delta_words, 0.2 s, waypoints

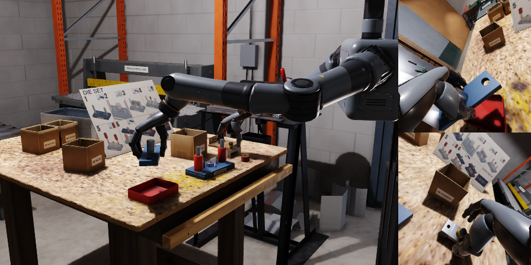R 123 441 1604, 0 100 0, -76 0 65, 66, tips 16 5 123, 27 88 125, 6 88 125, -13 40 66. L -148 360 1194, 0 100 -1, 100 0 -2, 48, tips 17 -13 124, 26 -78 125, 6 -77 124, -15 -77 121. Base. Camera 499, 0 24 97, 100 0 0

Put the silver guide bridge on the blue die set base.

R right 2 down 1 away 1 tipaway 0 close 1t500500500i500500500m500500500r500500500 L right 2 up 5 tipaway 0 close 15t503466492i499519496m500511497r499504499
